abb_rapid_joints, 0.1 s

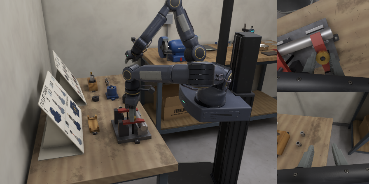R joints -14 26 -15 115 96 -55 126, 473 -359 1046, 31 -66 -68, -91 -42 0, 42. L joints 52 55 70 98 107 -80 -156, 476 284 961, 0 0 -100, 24 97 0, 30. Torso joints 581. Base. Camera 510 1313 1542, -5 -91 -40, -100 6 0
T_ROB_R: MoveAbsJ [-14.4,25.8,-14.9,115.4,96.4,-54.7,126.1], vmax, fine, tool0;
T_ROB_R: g_MoveTo 42.0;
T_ROB_L: MoveAbsJ [52.0,55.3,69.6,98.5,107.1,-80.0,-156.2], vmax, fine, tool0;
T_ROB_L: g_MoveTo 29.9;
Set_torso [581.4];
Set_base [0.0,0.0,0.0];

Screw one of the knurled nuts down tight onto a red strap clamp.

T_ROB_L: MoveAbsJ [52.1,55.3,69.6,98.5,107.2,-80.0,-156.1], vmax, fine, tool0;
T_ROB_L: g_MoveTo 43.0;
